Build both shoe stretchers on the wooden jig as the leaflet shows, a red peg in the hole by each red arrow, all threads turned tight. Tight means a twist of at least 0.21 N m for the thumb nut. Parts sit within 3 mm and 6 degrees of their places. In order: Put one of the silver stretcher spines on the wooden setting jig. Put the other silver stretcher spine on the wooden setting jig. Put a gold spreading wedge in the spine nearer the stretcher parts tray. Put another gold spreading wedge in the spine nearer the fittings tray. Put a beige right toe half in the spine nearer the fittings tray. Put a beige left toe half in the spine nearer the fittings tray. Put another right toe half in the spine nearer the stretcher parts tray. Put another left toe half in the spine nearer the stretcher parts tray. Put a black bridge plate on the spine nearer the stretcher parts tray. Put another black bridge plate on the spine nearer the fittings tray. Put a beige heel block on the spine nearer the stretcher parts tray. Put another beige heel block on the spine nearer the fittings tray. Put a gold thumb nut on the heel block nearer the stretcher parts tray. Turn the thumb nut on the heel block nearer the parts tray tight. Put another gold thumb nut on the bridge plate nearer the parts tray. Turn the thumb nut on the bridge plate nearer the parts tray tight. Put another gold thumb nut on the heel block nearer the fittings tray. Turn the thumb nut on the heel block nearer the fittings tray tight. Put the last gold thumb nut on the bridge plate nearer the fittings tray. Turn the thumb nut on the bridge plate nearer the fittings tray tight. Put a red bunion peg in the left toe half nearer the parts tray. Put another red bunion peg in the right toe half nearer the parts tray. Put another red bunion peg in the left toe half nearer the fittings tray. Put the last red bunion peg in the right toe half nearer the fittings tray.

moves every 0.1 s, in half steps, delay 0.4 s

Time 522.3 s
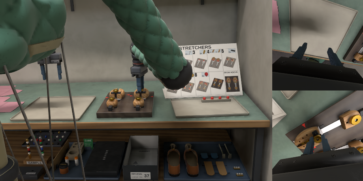C518 R498613606500600500443500418025e522564481 L387592603500600500600500490070e271508562

hold
hold
R499498498502498499510
R499498498502498499509
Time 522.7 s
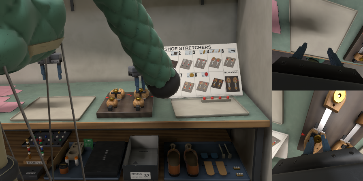C518 R498613606500600500413500451025e515568480 L387592603500600500600500490070e271508563

R499498498500500500500
hold
R501496498500482500500e513486515
R501496498500436500500
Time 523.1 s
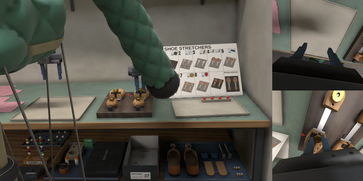C518 R498613606500600500413500451025e516568480 L387592603500600500600500490070e271508563

R504494499502396499500
R503496497501384502500e557454523
R503496497501382502500
R501496498500382500500
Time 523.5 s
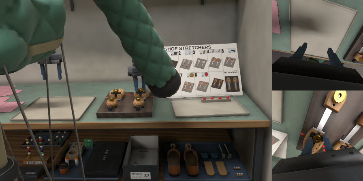C518 R498613606500600500425500434034e519566481 L387592603500600500600500491070e271508563

R499496498500382500500e539452528
R501496498500382500500
R501496498501384502500
R501496498499384502500
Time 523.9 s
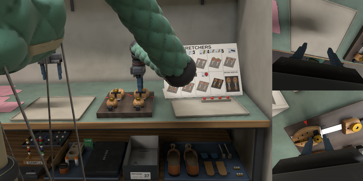C518 R498613606501600500504500400034e532557483 L388592603500600500600500490070e271508563

R501496498498380501500e528454531
R503496497500380500500
R501496498500384500500
R501496498500386500500
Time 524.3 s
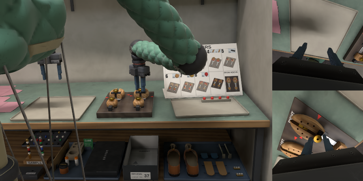C518 R498613606500600500580500440034e541548486 L387592603500600500600500490070e271508562

R501496498500388500500e513460530
R499496498500390500500
R499496498500388500500
R501496496498390501500
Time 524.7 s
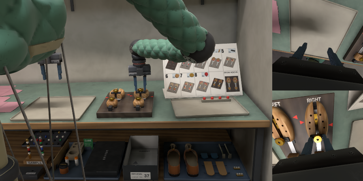C518 R498613606501600500597499525034e548539490 L387592603500600500600500490070e271508562

R501496498500388500500
R501496498500386500500e504464528
R501496498500386500500
R502494499500388500500
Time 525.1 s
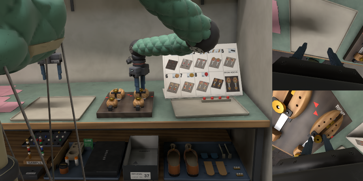C518 R498613606500600500546500589034e552531493 L387592603500600500600500490070e271508562

R499498496500390500500
R501496496500386500500
R501496498500386500500e495472526
R501496498500410500500
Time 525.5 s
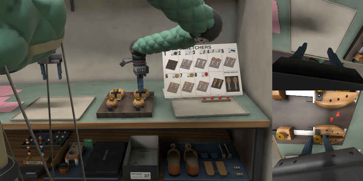C518 R498613606500600500464500593034e555523497 L387592603500600500600500490070e271508562

R499496498500442500466
R501498496500470500500
hold
hold
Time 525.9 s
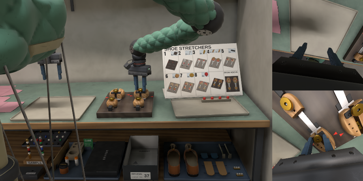C518 R498613606500600500408500540034e556517500 L387592603500600500600500490070e271508562

R501496498500502500500
R501498498500534500500
R501498498500580500500
R499498498500604500500e481530499
